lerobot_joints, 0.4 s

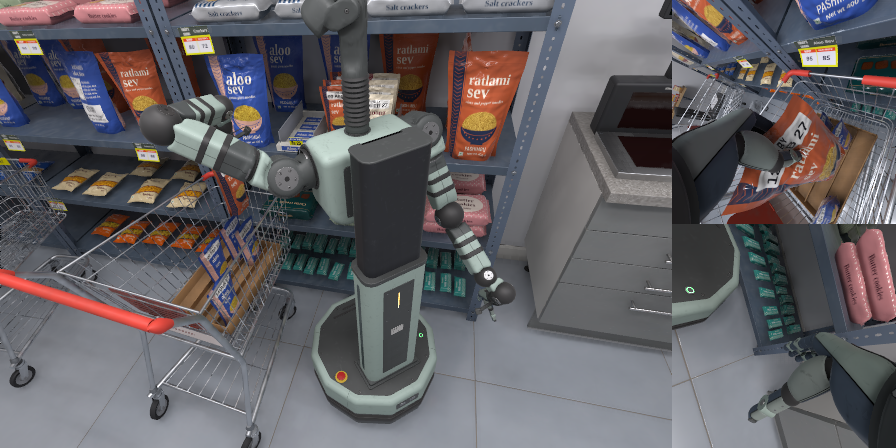R joints -16 12 8 44 16 84 28, -214 -355 490, -19 -13 -97, 94 -30 -14, 81, tips 13 -10 103, 18 89 104, 3 90 105, -11 90 102. L joints 158 52 31 129 68 -1 -2, 414 315 972, -15 -8 -98, -89 -43 17, 5, tips 13 -28 105, 17 -46 106, 3 -46 105, -10 -41 103. Torso joints 682. Base. Camera -704 392 1631, 69 -28 -67, -44 -89 -8
{"right_j1.pos": -16.2, "right_j2.pos": 12.4, "right_j3.pos": 8.3, "right_j4.pos": 43.8, "right_j5.pos": 16.0, "right_j6.pos": 84.2, "right_j7.pos": 27.6, "right_grip.pos": 100, "right_thumb_x.pos": 12.5, "right_thumb_y.pos": -10.4, "right_thumb_z.pos": 103.3, "right_index_x.pos": 17.7, "right_index_y.pos": 89.0, "right_index_z.pos": 104.3, "right_middle_x.pos": 3.3, "right_middle_y.pos": 89.6, "right_middle_z.pos": 105.3, "right_ring_x.pos": -10.5, "right_ring_y.pos": 89.9, "right_ring_z.pos": 102.2, "left_j1.pos": 157.7, "left_j2.pos": 52.4, "left_j3.pos": 31.3, "left_j4.pos": 129.4, "left_j5.pos": 67.8, "left_j6.pos": -1.1, "left_j7.pos": -1.7, "left_grip.pos": 6, "left_thumb_x.pos": 13.4, "left_thumb_y.pos": -28.4, "left_thumb_z.pos": 105.1, "left_index_x.pos": 17.3, "left_index_y.pos": -45.7, "left_index_z.pos": 105.9, "left_middle_x.pos": 3.1, "left_middle_y.pos": -45.7, "left_middle_z.pos": 105.3, "left_ring_x.pos": -10.3, "left_ring_y.pos": -40.7, "left_ring_z.pos": 103.0, "t1.pos": 681.8, "forward.pos": 0.0, "left.pos": 0.0, "turn_left.pos": 0.0}

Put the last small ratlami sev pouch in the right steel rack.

{"right_j1.pos": -16.2, "right_j2.pos": 12.4, "right_j3.pos": 8.4, "right_j4.pos": 43.7, "right_j5.pos": 16.0, "right_j6.pos": 84.1, "right_j7.pos": 27.5, "right_grip.pos": 100, "right_thumb_x.pos": 12.5, "right_thumb_y.pos": -10.3, "right_thumb_z.pos": 103.3, "right_index_x.pos": 17.8, "right_index_y.pos": 89.0, "right_index_z.pos": 104.3, "right_middle_x.pos": 3.3, "right_middle_y.pos": 89.6, "right_middle_z.pos": 105.3, "right_ring_x.pos": -10.6, "right_ring_y.pos": 89.9, "right_ring_z.pos": 102.2, "left_j1.pos": 157.5, "left_j2.pos": 42.0, "left_j3.pos": 40.0, "left_j4.pos": 121.6, "left_j5.pos": 62.4, "left_j6.pos": -9.6, "left_j7.pos": -9.8, "left_grip.pos": 0, "left_thumb_x.pos": 12.9, "left_thumb_y.pos": -32.8, "left_thumb_z.pos": 103.7, "left_index_x.pos": 18.0, "left_index_y.pos": -43.2, "left_index_z.pos": 104.5, "left_middle_x.pos": 3.1, "left_middle_y.pos": -45.7, "left_middle_z.pos": 105.0, "left_ring_x.pos": -10.9, "left_ring_y.pos": -40.5, "left_ring_z.pos": 102.1, "t1.pos": 682.0, "forward.pos": 0.0, "left.pos": 0.0, "turn_left.pos": 0.0}
